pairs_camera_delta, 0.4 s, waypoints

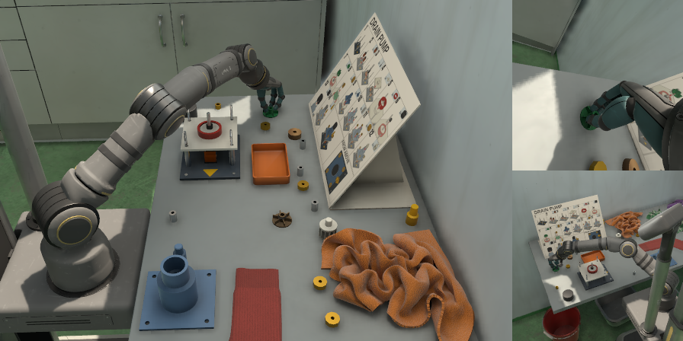R 35 -170 1455, 1 77 63, 75 -43 51, 8, tips 13 30 105, 17 49 105, 3 51 105. Base. Camera 809, -1 -77 -63

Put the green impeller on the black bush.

position x=+0 y=-28 z=-23 grip=-8 thumb thumb_x=+1 thumb_y=+12 thumb_z=-4 index index_x=+0 index_y=-8 index_z=-3 middle middle_x=+1 middle_y=-4 middle_z=-2 | base forward=+0 left=+0 turn_left=+0.0
